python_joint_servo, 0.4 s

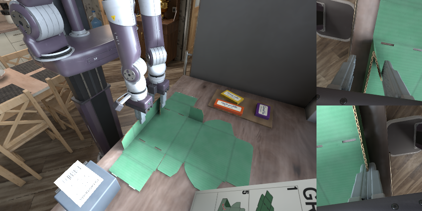R joints -12 32 42 99 -2 7 -77, 370 -123 61, 0 0 -100, -100 -2 0, 2. L joints -31 38 36 92 -2 14 -56, 368 6 60, -1 1 -100, 100 2 -1, 50. Torso joints 950. Base. Camera 653 -429 497, -41 63 -66, 85 53 -2
right.servo_j([-0.216, 0.566, 0.733, 1.720, -0.034, 0.117, -1.343])
right.gripper.move(0.002)
left.servo_j([-0.541, 0.670, 0.634, 1.600, -0.029, 0.247, -0.980])
left.gripper.move(0.050)
torso.move(0.950)
base.move(0.000, 0.000, 0.000)

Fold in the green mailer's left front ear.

right.servo_j([-0.216, 0.573, 0.731, 1.714, -0.030, 0.124, -1.347])
right.gripper.move(0.000)
left.servo_j([-0.561, 0.697, 0.609, 1.558, -0.007, 0.285, -0.981])
